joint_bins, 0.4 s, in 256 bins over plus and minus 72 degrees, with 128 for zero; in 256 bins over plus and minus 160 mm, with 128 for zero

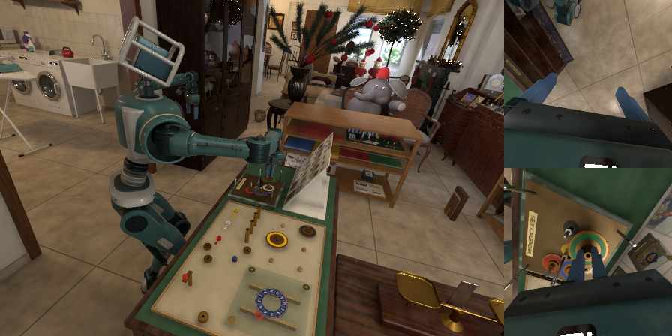R joints 90 35 -99 84 -89 81 -32, 525 -176 89, 0 1 -100, 99 -16 0, 13. L joints 144 88 -121 128 -74 107 -133, 300 360 242, -1 0 -100, -9 100 0, 110. Torso joints 368. Base. Camera -107 -1097 714, 44 76 -47, 89 -46 9

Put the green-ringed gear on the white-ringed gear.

126 128 127 127 127 126 128 0 128 128 128 128 128 128 128 255 128 128 128 128
